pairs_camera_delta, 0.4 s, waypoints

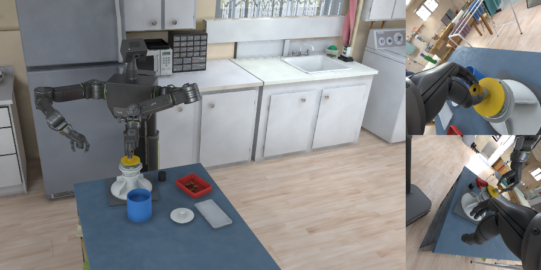R -619 74 2022, -4 89 45, 100 1 7, 44, tips 13 11 105, 20 68 105, 6 68 105, -8 33 56, -18 33 50. L -358 83 1974, -4 90 43, 2 -43 90, 22, tips 13 -21 104, 20 -55 105, 5 -56 105, -9 -36 47, -18 -35 43. Base. Camera 1202, 4 -89 -45

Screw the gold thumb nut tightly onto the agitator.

R: position x=+0 y=+0 z=+0 grip=-1 thumb thumb_x=+0 thumb_y=+0 thumb_z=+0 index index_x=+0 index_y=+0 index_z=+0 middle middle_x=+0 middle_y=+0 middle_z=+0 ring ring_x=+0 ring_y=+0 ring_z=+0 little little_x=+0 little_y=+0 little_z=+0 | L: position x=+0 y=+3 z=+2 rotation rx=+0.1 ry=-0.2 rz=-0.1 grip=-15 thumb thumb_x=+1 thumb_y=-16 thumb_z=-5 index index_x=-1 index_y=+7 index_z=-2 middle middle_x=+0 middle_y=+8 middle_z=-3 ring ring_x=+0 ring_y=+0 ring_z=+0 little little_x=+0 little_y=+0 little_z=+0
